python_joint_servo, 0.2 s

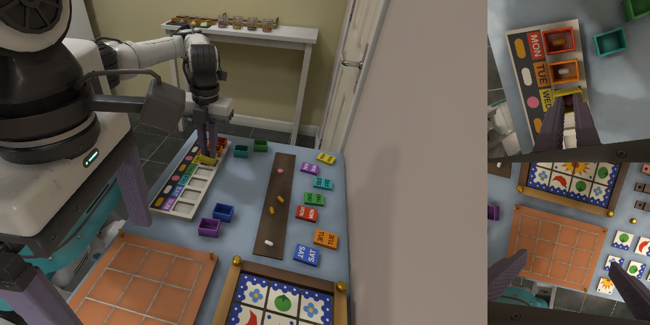R joints 123 52 -83 119 -55 108 -107, 318 -209 224, 0 0 -100, 0 -100 0, 128. L joints 83 67 -74 138 -85 99 -26, 304 245 42, 0 0 -100, 99 -12 0, 14. Torso joints 242. Base. Camera 474 -357 504, -9 78 -62, 99 14 3
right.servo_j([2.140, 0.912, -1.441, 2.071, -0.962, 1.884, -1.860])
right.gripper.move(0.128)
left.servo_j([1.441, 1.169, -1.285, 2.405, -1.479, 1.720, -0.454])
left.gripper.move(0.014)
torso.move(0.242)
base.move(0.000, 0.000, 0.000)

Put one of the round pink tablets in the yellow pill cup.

left.servo_j([1.439, 1.164, -1.286, 2.395, -1.483, 1.720, -0.455])
left.gripper.move(0.009)
